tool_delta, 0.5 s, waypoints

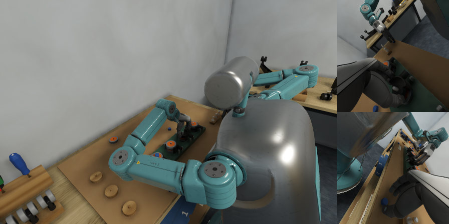R 342 585 843, 0 100 0, -80 0 -60, 36, tips 15 21 125, 21 72 125, 4 72 125. L 57 562 693, 0 100 0, -70 0 -71, 39, tips 15 -17 124, 21 -72 126, 4 -70 125. Base. Camera 630, -2 53 85, 100 4 0

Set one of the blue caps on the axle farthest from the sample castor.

R499500508500500501499t500500500i500499500m500499500 L500500505500500500485t501486498i500508498m500504499
